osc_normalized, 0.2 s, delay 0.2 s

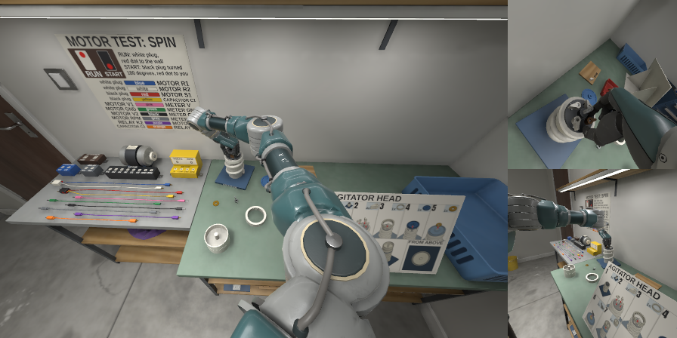R 539 -514 171, -1 0 -100, -78 -62 1, 12, tips 15 28 125, 15 65 126, 6 44 74, -10 40 66, -21 39 59. Base. Head -55 45. Camera 101 -72 693, 40 -58 -71, -82 -57 0

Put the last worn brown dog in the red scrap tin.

[0.000, 0.000, 0.000, 0.000, 0.000, 0.000, 0.96, 0.000, 0.018, 0.000, 0.003, -0.027, 0.001, 0.000, 0.000, 0.000, 0.000, 0.000, 0.000, 0.000, 0.000, 0.000, 0.000, 0.000, 0.000, 0.000, 0.000]
